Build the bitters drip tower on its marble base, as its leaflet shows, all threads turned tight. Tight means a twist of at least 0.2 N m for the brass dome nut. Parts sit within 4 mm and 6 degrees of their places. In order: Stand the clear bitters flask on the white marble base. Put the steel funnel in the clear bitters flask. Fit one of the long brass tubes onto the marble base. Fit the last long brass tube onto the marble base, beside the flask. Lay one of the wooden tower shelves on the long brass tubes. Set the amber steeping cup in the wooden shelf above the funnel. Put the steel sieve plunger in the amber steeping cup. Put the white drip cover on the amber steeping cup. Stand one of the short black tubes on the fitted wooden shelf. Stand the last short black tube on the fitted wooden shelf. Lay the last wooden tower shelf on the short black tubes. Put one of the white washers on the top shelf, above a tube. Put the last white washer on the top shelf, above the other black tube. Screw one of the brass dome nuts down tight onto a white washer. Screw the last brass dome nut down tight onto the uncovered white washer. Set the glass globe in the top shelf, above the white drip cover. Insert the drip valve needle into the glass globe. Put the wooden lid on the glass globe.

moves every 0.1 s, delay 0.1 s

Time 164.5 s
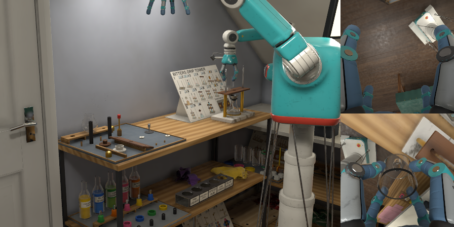C513 R581592834500600500582500557050t500468623i532500623m500532623r468500623e652532839 L500503666499600501525500597126t500573623i573500623m500427623r427500623e557486641

R528493506
R528492511 L504497500
R521493516500501500500
R514494523
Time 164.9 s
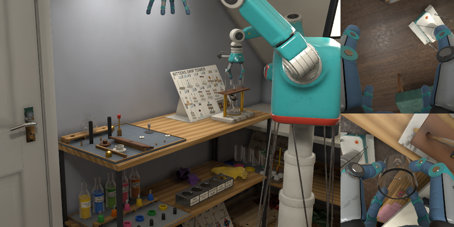C513 R591590836500600500582500557050t500468623i532500623m500532623r468500623e661521835 L501502666499600501524500597126t500573623i573500623m500427623r427500623e558486641

R510494528
R506492533
R503492537
R498494540
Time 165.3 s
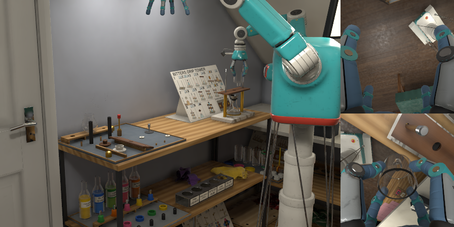C513 R596587848500600500583500556050t500468623i532500623m500532623r468500623e664517832 L500503667499600501525500597126t500573623i573500623m500427623r427500623e558486641

R496496540500501500500
R496501534
R498507527
R498514518 L502498498
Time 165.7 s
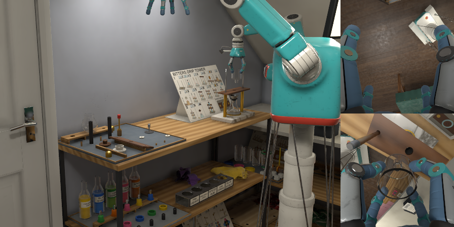C513 R595587865500600499583500556050t500468623i532500623m500532623r468500623e661523836 L500503667499600501525500597126t500573623i573500623m500427623r427500623e558486641

R499519511
R500517506
R500511502500500500500
R500505500
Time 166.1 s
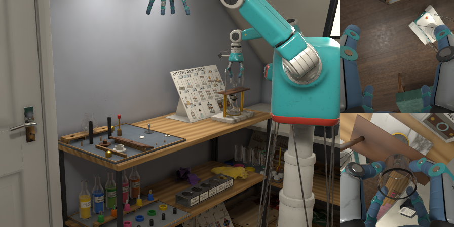C513 R594594870500600500583500556050t500468623i532500623m500532623r468500623e658529838 L500503667499600501525500597126t500573623i573500623m500427623r427500623e558486641

hold
R501498499
R501498499
hold
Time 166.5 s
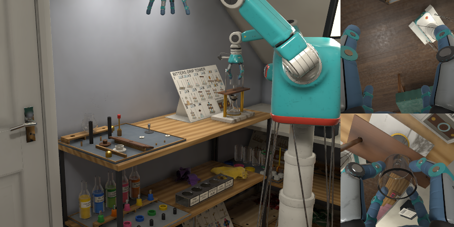C513 R594596870500600500583500556050t500468623i532500623m500532623r468500623e657530838 L500503667499600501525500597126t500573623i573500623m500427623r427500623e558486641

R500500500
Ri483499494m501483494r516499495
R500501501i483499494m501483494r516499495
R500501501i483499495m501483495r516499496
